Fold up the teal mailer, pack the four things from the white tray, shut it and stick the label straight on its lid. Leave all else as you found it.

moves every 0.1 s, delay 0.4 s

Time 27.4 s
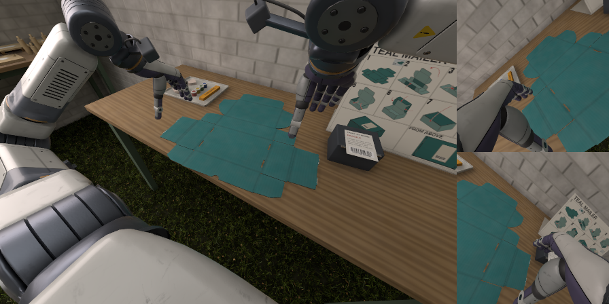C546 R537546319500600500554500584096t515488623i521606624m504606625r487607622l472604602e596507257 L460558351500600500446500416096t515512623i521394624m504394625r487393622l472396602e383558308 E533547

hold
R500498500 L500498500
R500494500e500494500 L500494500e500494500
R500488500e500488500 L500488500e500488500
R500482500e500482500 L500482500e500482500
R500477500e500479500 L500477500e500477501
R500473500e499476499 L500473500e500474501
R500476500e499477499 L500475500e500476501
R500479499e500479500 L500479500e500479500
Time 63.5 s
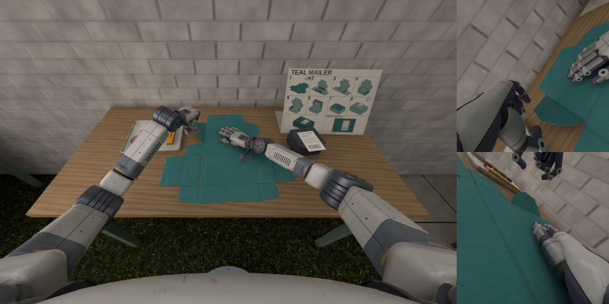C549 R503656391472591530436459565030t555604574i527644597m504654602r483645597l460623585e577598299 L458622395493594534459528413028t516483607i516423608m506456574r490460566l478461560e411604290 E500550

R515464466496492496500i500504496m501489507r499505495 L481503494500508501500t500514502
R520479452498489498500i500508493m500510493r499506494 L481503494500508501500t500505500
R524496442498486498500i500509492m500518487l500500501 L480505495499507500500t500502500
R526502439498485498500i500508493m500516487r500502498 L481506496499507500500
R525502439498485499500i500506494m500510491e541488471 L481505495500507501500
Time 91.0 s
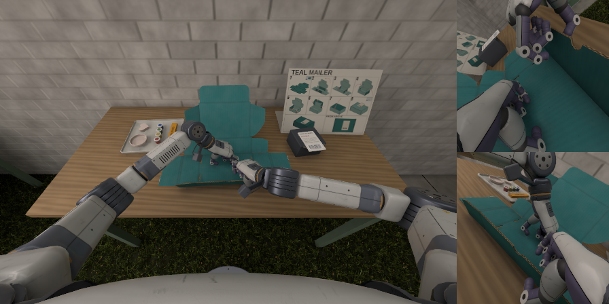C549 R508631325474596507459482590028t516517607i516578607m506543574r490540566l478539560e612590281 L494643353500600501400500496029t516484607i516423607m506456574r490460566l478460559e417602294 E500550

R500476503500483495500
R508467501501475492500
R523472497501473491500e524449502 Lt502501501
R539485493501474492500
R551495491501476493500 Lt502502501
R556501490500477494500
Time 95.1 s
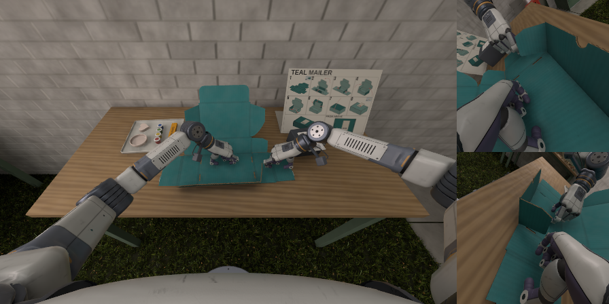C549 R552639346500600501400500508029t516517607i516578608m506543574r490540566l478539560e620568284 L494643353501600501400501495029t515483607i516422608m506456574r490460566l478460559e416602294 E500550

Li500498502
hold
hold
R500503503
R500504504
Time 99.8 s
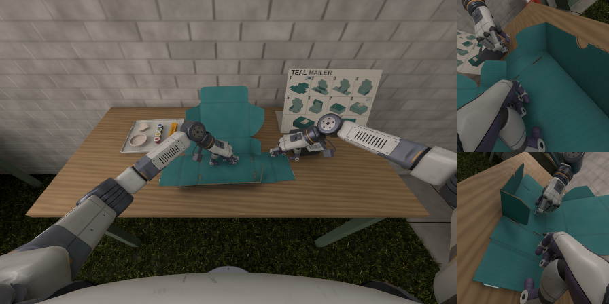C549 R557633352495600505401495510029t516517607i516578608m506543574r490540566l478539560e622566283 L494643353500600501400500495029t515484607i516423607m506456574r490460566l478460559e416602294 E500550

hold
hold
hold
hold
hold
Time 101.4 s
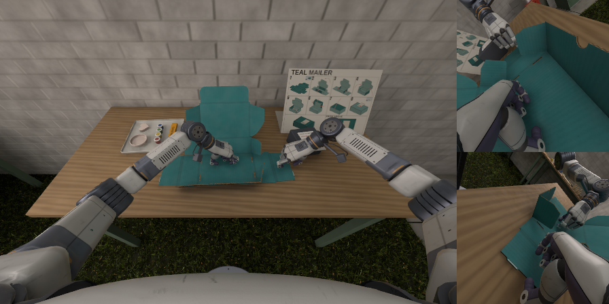C549 R562640348490599507403491476029t516517607i516578608m506543574r490540566l478539560e617582281 L494643353500600501400500495029t515484607i516422607m506456574r490460566l478460559e417602294 E500550

hold
hold
hold
R500508503
R499513503
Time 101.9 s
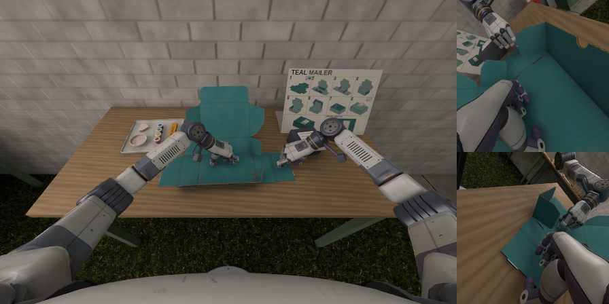C549 R562640348490599507403491476029t516517607i516578608m506543574r490540566l478539560e613590278 L494643353500600501400500495029t515484607i516422607m506456574r490460566l478460559e417602294 E500550

R498513502
R497508502
R495504502
R492503502
R491503502
R492503502
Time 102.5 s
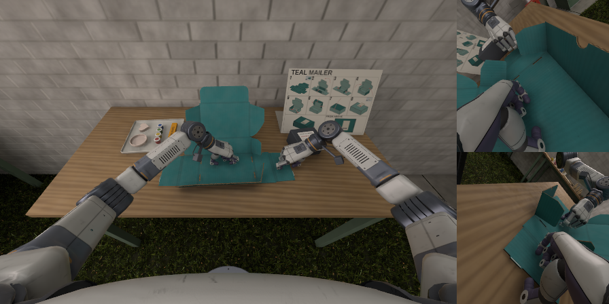C549 R561643348490599507403492476029t516517607i516578607m506543574r490540566l478539560e613591278 L494643353500600501400500495029t515484607i516422607m506456574r490460566l478460559e417602294 E500550

R493503501502500503500
R494502501505501505500
R496501501507501506500
R496500501507501507500t498503499
R496499501509501508500t498504499
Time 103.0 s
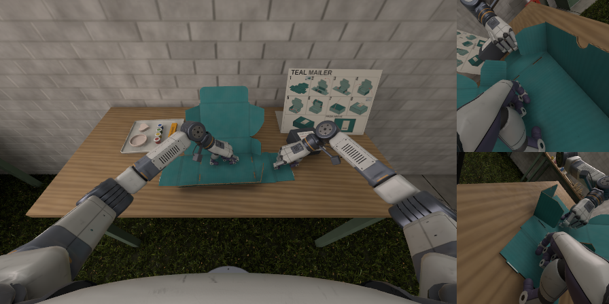C549 R559643349490599508403492477031t517515607i516578608m506543574r490540566l478539560e612592279 L494643353500600502400500495029t515484607i516423608m506456574r490460566l478460559e416602294 E500550

R496499501511502509500
R496499501512503510500t497505498
R495498501512504510500
R495498502508506507500t497506498
R494499503503508504500 Lt498499502
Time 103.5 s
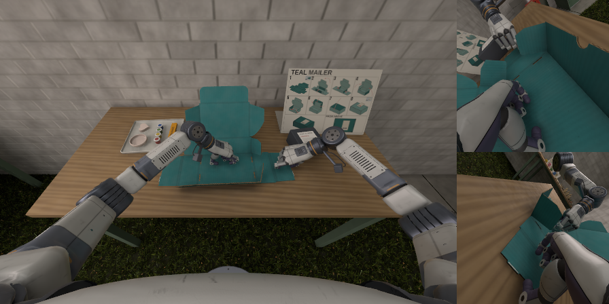C549 R558642349480596522404485478031t517514608i516578608m506543574r490540566l478539560e615593273 L494643353500600501400500495029t515484607i516423608m506456574r490460566l478460559e416602294 E500550

R493500504500509503500t497506497
R493500504500508503500
R493501504500509503500
R492501505500509502500
R492501505500510502500 Lt498498501
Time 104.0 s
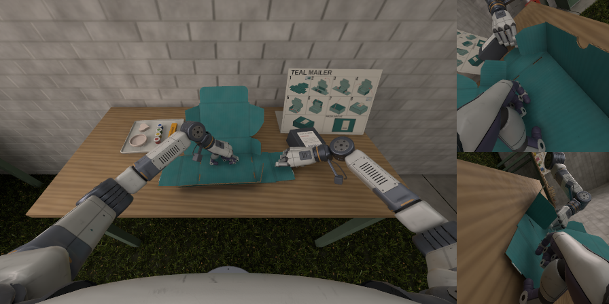C549 R558640349473589537404477486030t516515607i516578608m506543574r490540566l478539560e618596263 L494643353500600502400500495029t515484607i516423608m506456574r490460566l478460559e416602294 E500550

R492501506500510502500 Li499498501
R492501506500511502500
R493501507500511502500t499504499
R493501507500511502500t500503499
R493502506500511501500
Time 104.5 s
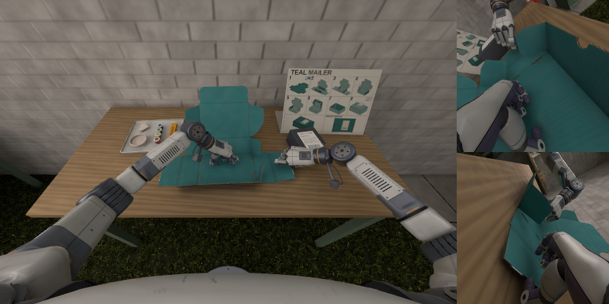C549 R558640351477588542403474502028t515517606i516578608m506543574r490540566l478539560e620596259 L493643353500600502400500495029t515484607i516423607m506456574r490460566l478460559e416602294 E500550

R493502506500512501500
R493501506500511501500 Li500498502
R493501505499507501500t500503499e502497501
hold
Rt501503499
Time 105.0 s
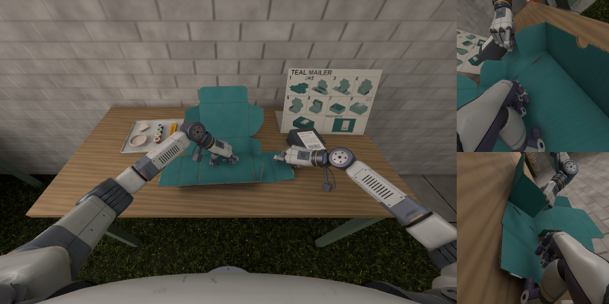C549 R559640353485588546406473521028t515517607i516578608m506543574r490540566l478539560e622595256 L493643353500600502400500495028t515483607i516423607m506456574r490460566l478460559e416602294 E500550

Rt502503499
hold
R494502504500503501500 Lt499499502
R494502505500507501500t502503499
R494499505498507501500 Li499497503
R494495504495503502500t502503499
R492486504493500502500
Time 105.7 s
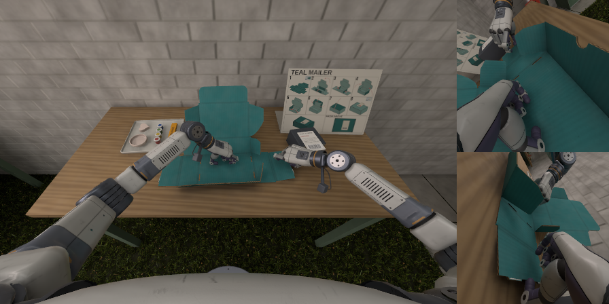C549 R559639354489588546408473529029t515517607i516578608m506543574r490540566l478539560e623593255 L493643353500600502400500495029t515483607i516423607m506456574r490460566l478460559e416602294 E500550

R488476503493499499500
R482467503492498497500
R476462503490497496500
R470462502489496498500
R465464502488495500500
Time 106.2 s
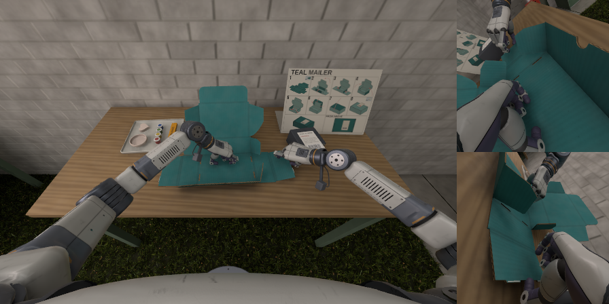C549 R559636354491590543411473536029t516517607i516578608m506543574r490540566l478539560e623592256 L493643353500600502400500495029t515484607i516423607m506456574r490460566l478460559e416602294 E500550

R461468501487493502500t501500499
R458473501488493504500t501500500
R454480500490493505500t500499500 Li499496502
R452487500492494504500
R450493500495495502500t500499500
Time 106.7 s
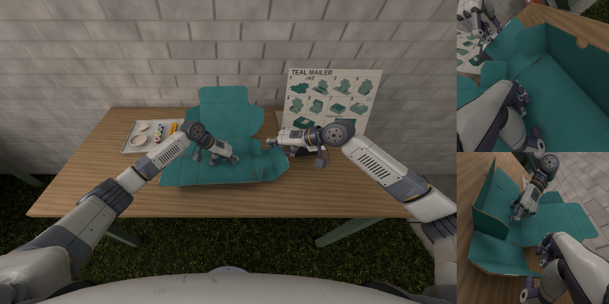C549 R547618354492596527408483535027t517519606i516578608m506543574r490540566l478539560e620589270 L494643353501600502400501495029t515484607i516423608m506456574r490460566l478460559e416602294 E500550

R452500500t500499500
R457507500t499499500
R463512501t499499500
R474512502t499499500
R486509502
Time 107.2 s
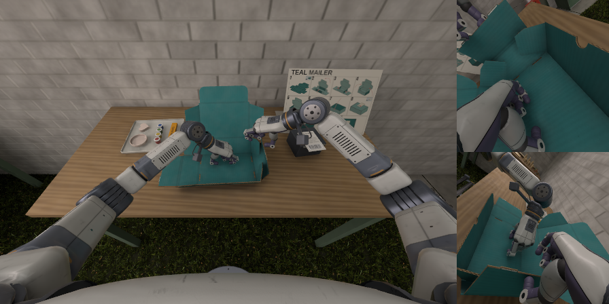C549 R524608352485598511405483526028t517518606i516578608m506543574r490540566l478539560e607590286 L494643353500600501400501495028t515483607i516423607m506456574r490460566l478460559e416602294 E500550

R510501503t500499500
R536491504t500499500
R557490506
R566498506t500499500e537487475
R565512506499500500500e534490472
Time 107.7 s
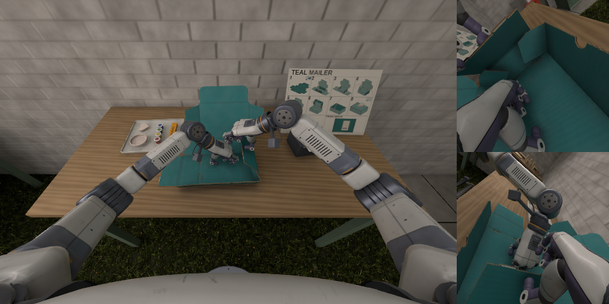C549 R507611351485598510405483526029t516517607i516578608m506543574r490540566l478539560e597593292 L494643353501600501400501495028t515483607i516422607m506456574r490460566l478460559e417602294 E500550

R559523505
R544514504t500501500
R527488504
R512475504
R504484503 Lt498500502
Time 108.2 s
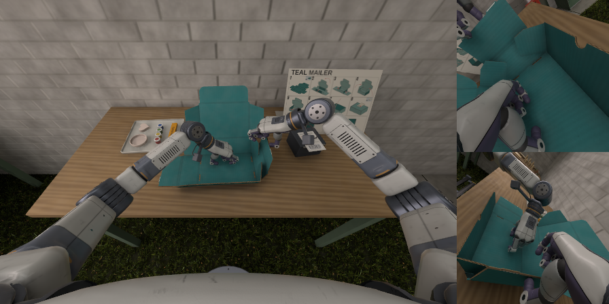C549 R533610352485598511405482526030t516516607i516578608m506543574r490540566l478539560e612588282 L494643353500600501400501495028t515483607i516422607m506456574r490460566l478460559e416602294 E500550

hold
hold
R500502503
hold
hold
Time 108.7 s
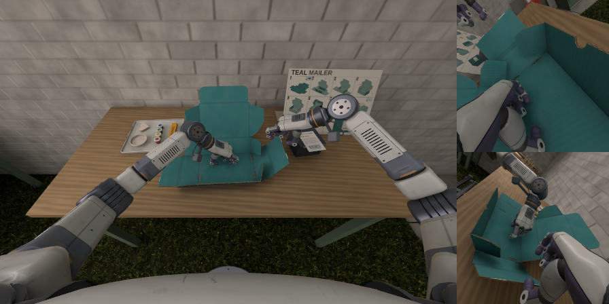C549 R546606353485598510405483526029t516517607i516578608m506543574r490540566l478539560e617585278 L494643353501600502400501495028t515483607i516422607m506456574r490460566l478460559e417602294 E500550

Rt500499501i500501502m500500501
Rt501495508i500506510m500501511r500499505l501500501
Rt502486515i502517516m499511532r499501524l502497513
Rt498478515i503523514m498539547r497527549l499509537
Rt498478508i504516507m498559537r498558549l495542546
Rt499486501i504506501m499551517r499559529l492567527 Lt499501503
Rt500494499i502503499r500542506l494551507
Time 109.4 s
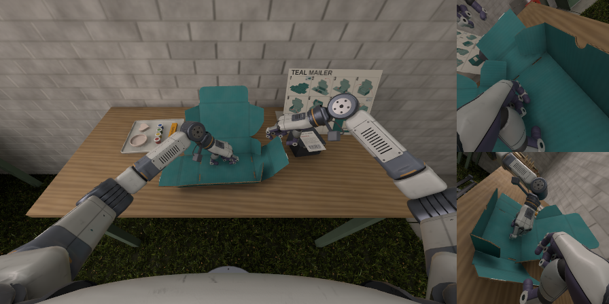C549 R546606353485598510405483526034t516514612i516582615m506543581r490539570l479539561e617585278 L494643353500600501400501495028t515483607i516422607m506456574r490460566l478460559e417602294 E500550

Rt500497499i501503499m500509499r500516498l498528493
Rr500508498l500509496
Lt498501503
Rl500502499
hold
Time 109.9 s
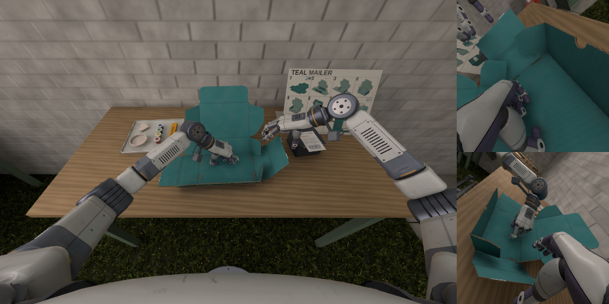C549 R546606353485598510405483526096t515489623i521602625m504604625r488602623l472598605e617585278 L494643353500600502400500495029t515483607i516423607m506456574r490460566l478460559e416602294 E500550

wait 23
Li499496503
hold
hold
hold
hold
Li500495503
hold
hold
hold
hold
Li499495502
hold
hold
R486498499498497497500t500513502i500493501m500492501r500492500l500495503 L500489499
R470495495496494494500t500518502i500488501m500487501r500487500l500491505 L500462499
R460492492496493492500t500516501m500488500r500487500l500491505 L497439500t500502502i500499501
R460491489496493492500t500511500i500495499m500489500r500487500l501490504 L489437495500498500500t502497499i501507498m500500499r500500499l500500499
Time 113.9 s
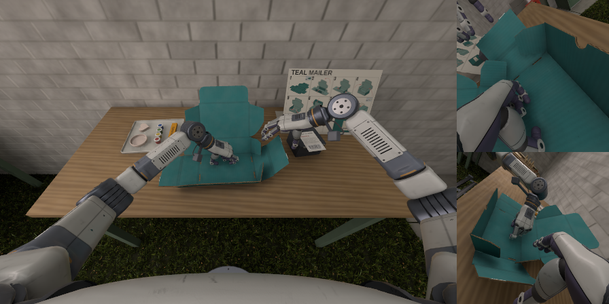C549 R546606353485598510405483526096t515488623i521604625m504606625r488607621l472605602e617585278 L494643353501600502400501495029t515484607i516423608m506456574r490460566l478460559e417602294 E500550

R461493488496493493500t500511500i500494499m500489500r500487500l501489503 L471458485500495500500t503491497i502512496m500500497r500500497l500500497
R461498491497494494500t500514500i500491499m500488500r500487500l500487501 L452481477500492500500t503486496i502515495l501500497
R462507495498496496500t500513500i500491500m500488500r500488500l499491500 L440500472499490500500t502502498i500498500m500500501r500500501l501500501
R463514496499498498500t500509500i500489500m500488500r500488500 L437503470499490500500t500507499l500500502
R466519497t500502500i500488500m500489500r500495500l500492499 L438503470499490500500
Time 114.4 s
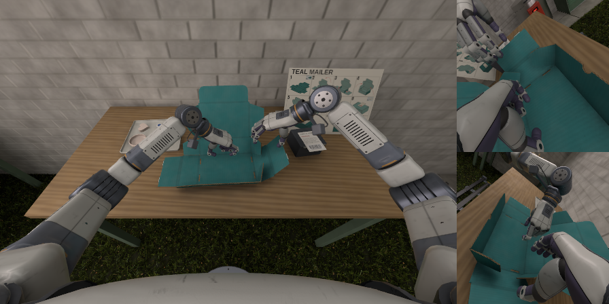C550 R533603349494600504402493518070t515506625i521592626m504592625r488591621l472593608e609584287 L492623351500600500400500495031t513485610i515420609m506456574r490460566l478460559e413596296 E500550

R469521498t500502500i500489500m500494500r500495500l500497500 L441502469499490500500m500500501l500500501
R475527499t500503500m500496500l500496500 L447502463500492500500t500501500
R481533499t500503499i500499499m500498499l500498500 L455503455500494500500
R489538499t500509498i500496499m500497499 L467503445
R494538499t500501500i501499500m501500500 L479508442499497500500
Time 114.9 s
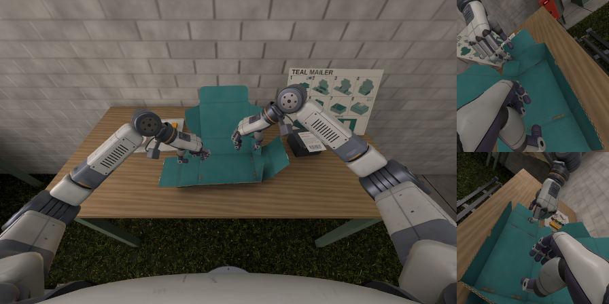C550 R514607345500600500401500512038t515521625i521576626m504573626r488573621l472577610e597586296 L464619337500600500402500478027t516483607i516424608m506456574r490460565l478461559e387595278 E500550

R497540499m500501500l500499500 L490528454499489500500
R496539500 L498547472499481500500
R497533501e497509495 L501548487499485500500
R499526501t500499500 L501536496
R500519500 L500522501
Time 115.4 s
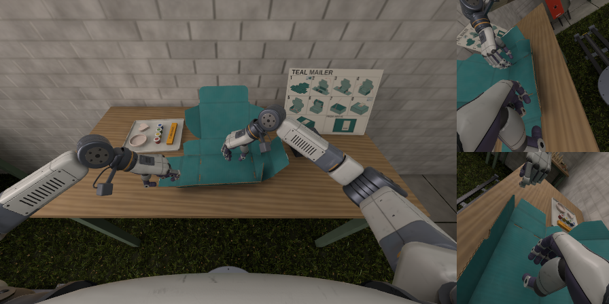C550 R505624345500600500401500512025t515528624i521568625m504568625r488570621l472572609e591593295 L443621313500600501405500468028t516483607i516423608m506456574r490460566l479461559e365580248 E500550

R500516499 L499513502
R501513499 L493506512
Ri499501500 L488503525500501500500
R501513500 L490502536500505500500
L497501539500511500500
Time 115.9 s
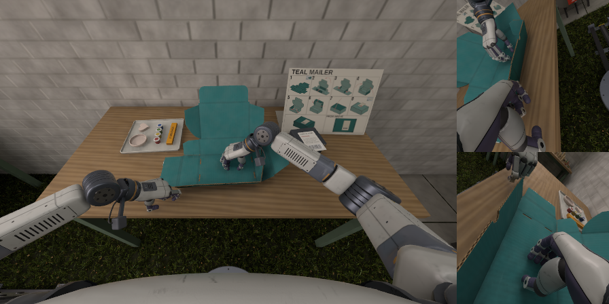C550 R504638345500600500401500512030t515524624i521569625m504569625r488570621l472572609e589598292 L443639306500600500413500452028t516483607i516423608m506456574r490460566l479461559e363579239 E500550

Rt501503500i500499500 L505497538500515500500
Rt501508499i500497500m500499500 L511493535500516500500
Rt501510499m500498500 L516491532500516500500i499499500
L520491529500516500500
L525493524500516500500
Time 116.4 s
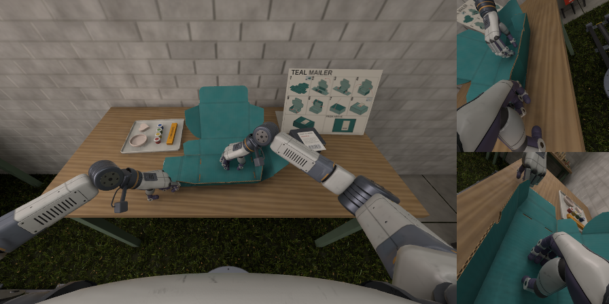C549 R504638346500600501401500512030t514523624i521568625m504569625r488570621l472572609e589598293 L439641316500600500410500456028t516483607i516423608m506456574r490460566l479461559e367586246 E500550

Rt501507499 L528496518499516500500
Rt501506499i500498500 L530498512499516500500
Rt501504499i500499500m500501500 L530500506500515500500
L530504498500513501500i500499499
Rt500503500 L527507492500510501500
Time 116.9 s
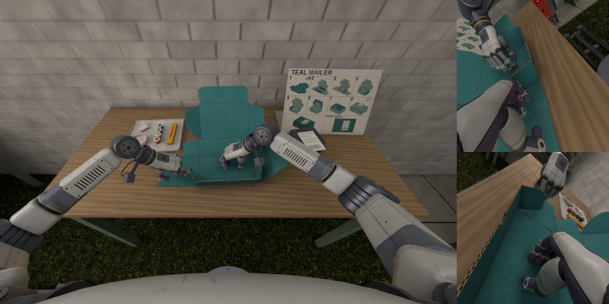C549 R504638346500600501401500512029t515524624i521568625m504568625r488570621l472572609e589598293 L446637332500600501401500483028t516483607i516423608m506456574r490460566l479461559e379595265 E500550

Rt500504500 L521508490500506500500
Rt501506500i500499500 L511506493
L495500504500498500500
L479495514499495500500i499499501
L465494513499488500500
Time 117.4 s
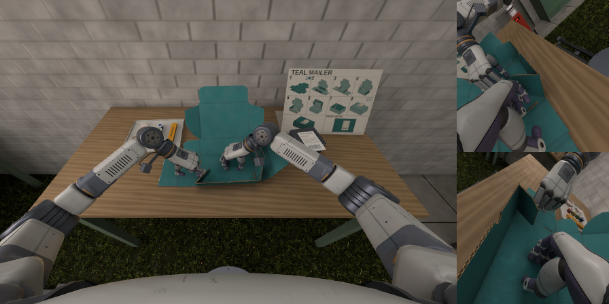C549 R503638346500600501401500512030t515523624i521568625m504568625r488570621l472572609e589598293 L463637334500600500401500511029t516483607i516422607m506456574r490460566l479461559e390599277 E500550

Rt500504500i500499500 L458499508500482500500i500500501
Rt500503500 L454506512500482500500i500501500
L457510520500486500500
Ri500501500 L472509517500492500500
Rt500502500
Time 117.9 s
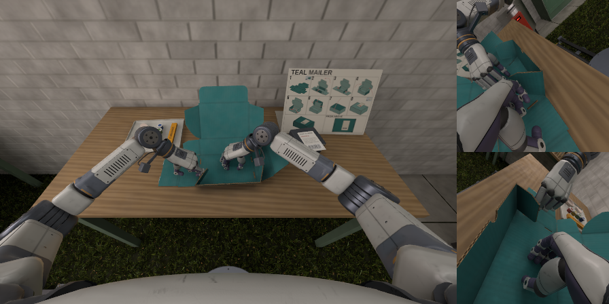C549 R503638346500600501401500512029t515524624i521568625m504569625r488570621l472572609e589598293 L458637335500600500400500505029t516483607i516421608m506456574r490460566l479461559e387598275 E500550

L499501502
Rt500502500
Rt500503500i500499500 L500501502
Rt500504499
hold
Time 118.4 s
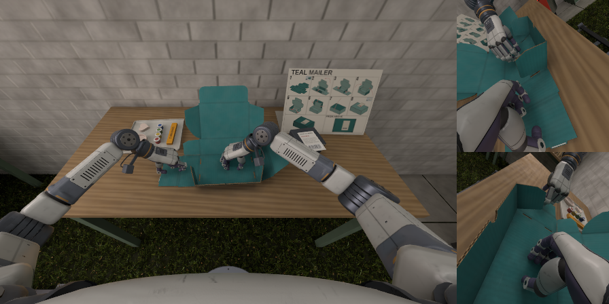C549 R504638346500600501401500512030t515523624i521568625m504569625r488570621l472572609e589598293 L442639340500600500401500484029t516483607i516422608m506456574r490460566l479461559e381595268 E500550

L500502503
Rt501507499i500498500m500499500 L500502504
Rt501510499i500497500
Rt501511499i500496500m500498500
hold
Rt501509499i500497500
Rt500506499i500498499m500501500 L494501507499494500500
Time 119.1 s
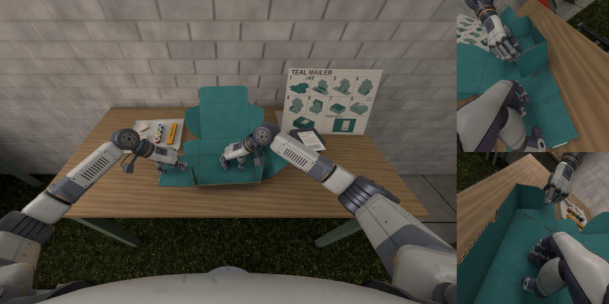C549 R503638346500600501401500512030t515523624i521568625m504568625r488570621l472572609e589598293 L442639341500600501401500484029t516483607i516422608m506456574r490460566l479461559e381595268 E500550

Rt500504499i500499499m500502500 L483500516499483500500
Ri500499500 L476498523500475500500
Rt500502500i500501500 L478495525500472500500e492493494
Rt500505500i500499500 L486494527500472500500e496495500
Rt501507499m500499500 L494494531500472500500
Rt501508499i500498500 L501495534500472500500
